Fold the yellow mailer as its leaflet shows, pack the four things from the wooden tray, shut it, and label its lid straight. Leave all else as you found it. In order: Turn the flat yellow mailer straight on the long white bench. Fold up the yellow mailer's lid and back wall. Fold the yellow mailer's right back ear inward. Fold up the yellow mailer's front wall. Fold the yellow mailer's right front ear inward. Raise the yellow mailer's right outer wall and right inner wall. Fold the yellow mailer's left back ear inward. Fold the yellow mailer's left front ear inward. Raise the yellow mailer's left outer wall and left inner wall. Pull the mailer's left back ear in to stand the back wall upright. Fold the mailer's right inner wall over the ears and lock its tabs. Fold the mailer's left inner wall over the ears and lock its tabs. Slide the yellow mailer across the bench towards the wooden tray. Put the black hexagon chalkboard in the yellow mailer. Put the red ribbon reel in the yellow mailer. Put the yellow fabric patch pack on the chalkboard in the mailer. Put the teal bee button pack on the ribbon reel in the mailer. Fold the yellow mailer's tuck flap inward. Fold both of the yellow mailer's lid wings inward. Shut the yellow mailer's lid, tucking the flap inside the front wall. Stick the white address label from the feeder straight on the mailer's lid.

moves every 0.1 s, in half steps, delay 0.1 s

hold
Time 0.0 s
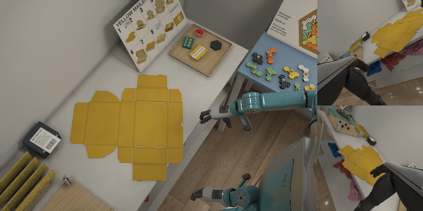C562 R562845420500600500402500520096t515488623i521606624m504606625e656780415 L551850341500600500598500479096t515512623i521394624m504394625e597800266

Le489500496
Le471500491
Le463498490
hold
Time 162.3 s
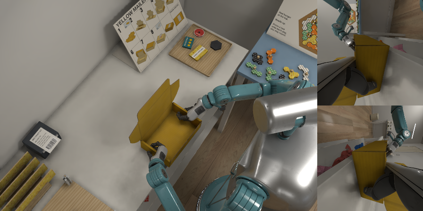C562 R527881454440571538444497417004t515538623i519556624m504557624e637851472 L492881406447571546438504422004t515463623i521445624m504444624e536858309

R462498571500496502500t504526488m501493497e469466537 L470500568500496500500t502485494i499509496m500504498
R467500561500496500500t503524489i499483493 L474500558500496500500t502487495i499508496
R474498548t502522490i499485494m500494498 L480500545t501488496i499507497m500503498
R485498528t502520491i499487494m500495498 L487500526500498500500t502487496
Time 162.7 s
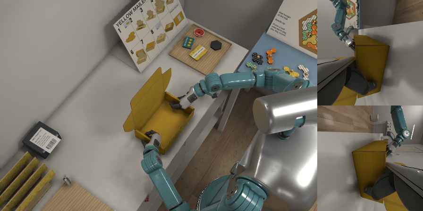C562 R520881468439571536446496416004t516538623i522556625m504557624e631845478 L485881419446571545440504420005t515464623i521445624m504444624e532858322

Rt502518493i498488495 Lt502484495i500509497m500504499
R500500500t501517493i499489495m500496498 Lt502483494i500510496m500505498
Rt501516494i499489496 Lt502482494i500511496
Rm500497499 Lt502484494i499510496
Lt502485495i499509497
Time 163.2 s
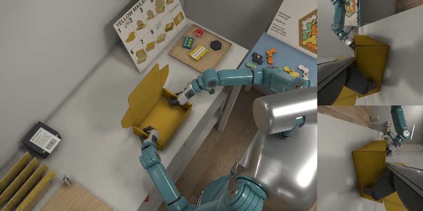C562 R519881470439571536446496416005t516537623i521556625m504558624e630845478 L484881421445571545440504420005t515464624i521444625m504444625e532858323

Lt502487495m501504498
R500500498 Lt501487496i499508497
Lt501488496
R500500498 Lt501489496i500507497
Lm500503499
hold
Lt502487496m500504499
Lt502485495i499508497m500505498 B503498500
Li499509497 B512490500
Li499508497 B524481499
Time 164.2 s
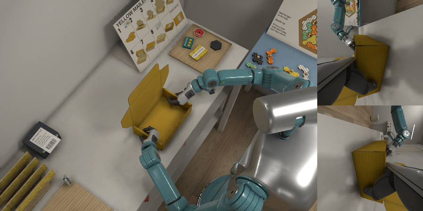C562 R518881470439570536446496416005t516537623i521556625m504558624e630845479 L484881421445571545440504420005t516464624i521444625m504444625e532858323

Lt501486495m500504498 B535473499
Lt501487496 B541468499
Li499507497 B542467499
Lt502488496 B538470499
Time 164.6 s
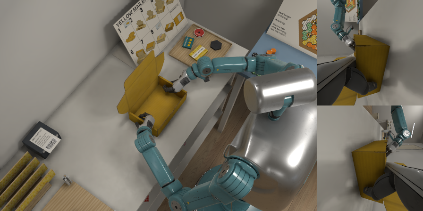C562 R512881493439571536446496416005t516537623i521556625m504558624e623845501 L477881444446571545440504420005t515464624i521445625m504444625e525858346

B530477500
Li500506498m500503499 B518486500
hold
hold
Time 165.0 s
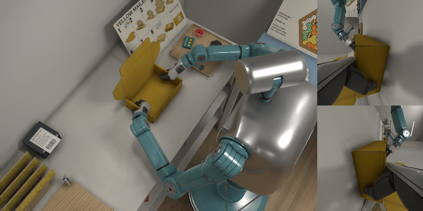C562 R508881504439571536446496416005t516537623i521556625m504558624e620845512 L474881456446571545440504420005t515464624i521444625m504444625e521858357

hold
hold
Lt501489496
hold
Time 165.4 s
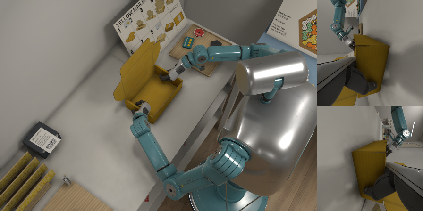C562 R509881503439571536446496416005t516537623i521556625m504558624e620845511 L474881455446571545440504420005t515464624i521444625m504444625e521858357

hold
R500502500 L500502498
R500504498t501512496i499492497m500498499 L502504498t501491497i500505498
Rt500504499i500497499m500499500 Lt500497499i500502499m500501499
Rt500499500i500501500m500501500 Lt500501500i500499500m500499500
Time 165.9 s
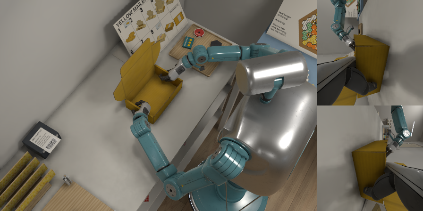C562 R509881503439570536446496416005t515537624i521557625m504558624e620845511 L474881455445571545440504420006t515465624i521444625m504444625e521858356

Rt500499500m500502500 Lt500501500i500498500m500498500
Rt500499500i500502500m500502500 Lt501502500i500498500m500498500
Rt500498500i500503500m500503500 Lt501502500i500497500m500497500
Rt500494500i500506500m500506500 Lt501506500i500494500m500493500
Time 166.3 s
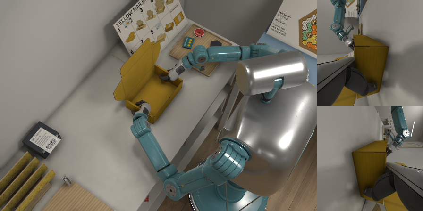C562 R509881503439571536446496416010t515534624i521559625m504560625e620845511 L475882455446571545440504420011t515467624i521442625m504441625e522858356

Rt500489500i500510500m500509500 Lt500509500i500489500m500489500
Rt500491500
Rm500505501
Li500498501
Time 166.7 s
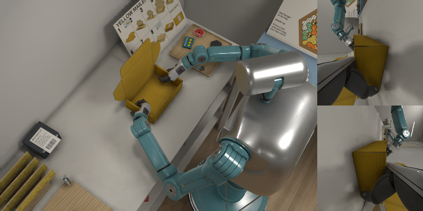C562 R509881503439571536446496416029t515525624i521569625m504569625e620845511 L475882455446571545440504420030t515475624i521431625m504431625e522858356

hold
R502496498i500501500 L502494498
R514470492 L512470490
R525440484t500498501i500503501m500502500 L523442482500500502500t500501501i500499500
R538412478 L533412473
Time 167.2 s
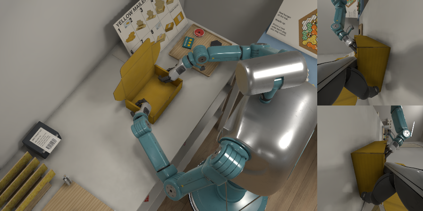C562 R510877502439570536446496416031t515524624i521570625m504570625e623844513 L476877453445571545440504420031t515476624i521430626m504430625e521858354

R546402477t500497500i500503500m500504500 L534396469502498498500t500503500i500497499m500497500
R546422492t500492500i500507500m500508500e532470528 L513404474516480487500t500503500i500497500e507504493
R539454507t500498500i500501500m500501500 L487422482530460477500t500502500i500498500e533520508
R531476519t500495500i500505500m500505500 L467436488540448468500t500505500i500495500m501494500e549528521
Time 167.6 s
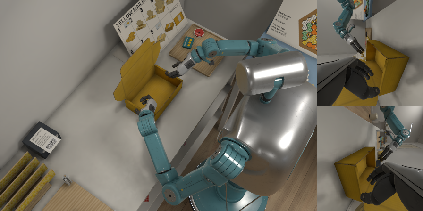C562 R520860499439570537445497416042t515518624i521576626m504576625e629839517 L481857448445570545448513415036t515479624i521428625m504428625e523859352

R527486521t500498500i500501500m500501500 L457438491544442467500t500502500i500498500m501497500e555528536
R525490520t500493500i500508500m500508500 L451440488544438465500t500507500i500493500m500493500e545522536
R523494520t500498500i500501500m500501500 L451442488544438465500t500502500i500498500m500498500e524512524
R517496517t501494500i500506500m500506500 L451442490546438467500t500507500i500493500m500494500e510504524
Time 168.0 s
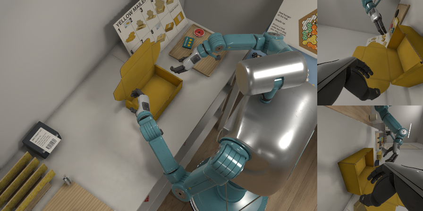C562 R526857503439570536446496416051t515514625i521580626m504580626e635835520 L471844445444571543494549413047t515484624i521422625m504422625e531863358

R510496512t501490500i500509500m500509500 L451442490546440467500t501502500i500499500m500499500e506502536
R505496507t500485500i500515500m500515500 L455444490542444469500t501507500i500494500m500494500e504498547
L459448493539448472500t500502500i500498500m500498500e499494553
L466458494532456477500t500507500i500493500m500493500e493492541
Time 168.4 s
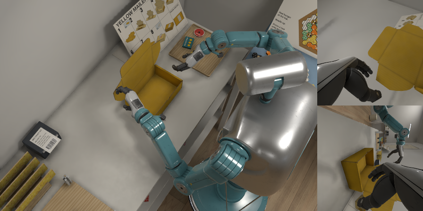C562 R528856506439571536446496416075t515502625i521592626m504592626e637833521 L462833443443571542541568439056t515489624i521418626m504417625e532862367

R500502500 L474470496523468484500t500508500i500492500m500492500e487490528
L486482498512482492500e489494514
hold
Lm500499500
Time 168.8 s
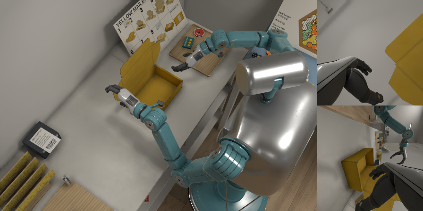C562 R528856506439571536446496416082t515498624i521595626m504595626e637833521 L457827442442571541558571459072t515496625i521410626m504410625e530861371

hold
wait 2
R500498498498498502500
R499494494495496503500
R498492489493496505500
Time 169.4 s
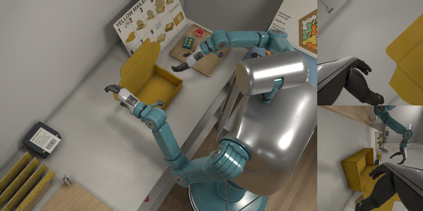C562 R527856505438570535446495416082t515498624i521595626m504595626e637833521 L457827442442571541558571459073t515497624i521409626m504409625e530861371

R496488487490494509500
R495482483488492512500
R495474483485492516500
R492468485484492520500
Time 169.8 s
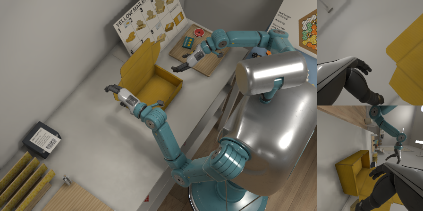C562 R526852502432568527451485414082t515498624i521595626m504595626e639833520 L457827442442571540558571459073t515497624i521409626m504409625e530861371

R492462486482492523500
R493456493480496525500
R492448501477500529500
R492442511475504530500e514508490
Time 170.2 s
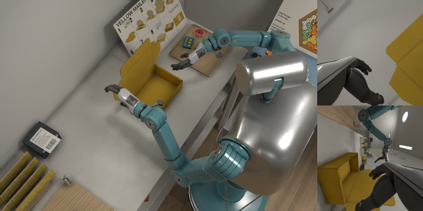C562 R525843499420559515459465416082t515498624i521595626m504595626e641835519 L457827442442571541558571459073t515497624i521409626m504409625e530861371

R492440523474508532500e515504492
R496438538474516532500e517504493
R497440552474522532500e517506493
R501446567473530530500e518506491
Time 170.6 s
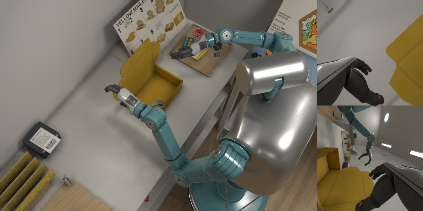C562 R523830505410541513463441428082t515498624i521595626m504595626e645835518 L457827442442571540558571459073t515497624i521409626m504409625e530861371

R506456584474536524500e520506491
R514468596473540518500e520506489
R519484605474544512500e520504489
R526502608473546504500e520504489
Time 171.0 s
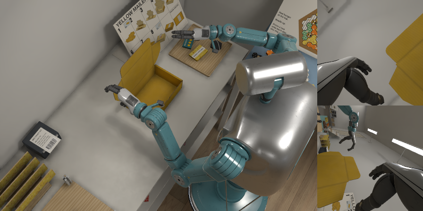C562 R525821524410531530458423452082t515498624i521595626m504595626e649836516 L457827442442571541558571459073t515497624i521409626m504409625e530861371

R533522607472546495500e520504489
R540540602472544487500e520502491
R545554593471542481500e520502491
R550566577470536475500e520502491
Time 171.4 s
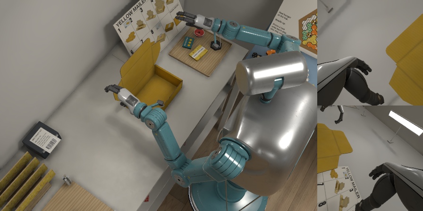C562 R533827547425544550443419485082t515498624i521595626m504595626e653836514 L457827442442571541558571459073t515497624i521409626m504409625e530861371

R552576562469530468500e518500491
R555582544470522464500e518500491
R556582528470516464500e516500491
R559580520470512462500e514502492
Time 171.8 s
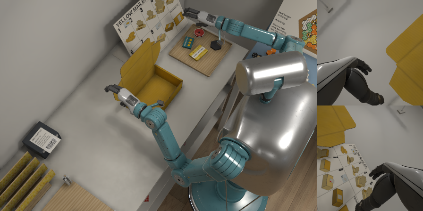C562 R545844559449570549425435514082t515498624i521595626m504595626e657836512 L457827442442571541558571459073t515497624i521409626m504409625e530861371

R565574521469512458500e506506491
R571568522469510456500e499510492
R569556512470504460500e495512491
R563550499471498467500e495514491
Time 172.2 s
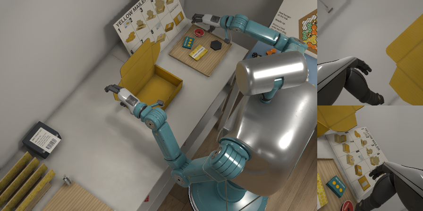C562 R560861563476591534412465532082t515498624i521595626m504595626e658838510 L457827442442571541558571459073t515497624i521409626m504409625e530861371

R557538487472492471500e495512493
R550530480474488475500e495510495
R542522477475488482500e495508495
R534516477478486486500e494506497
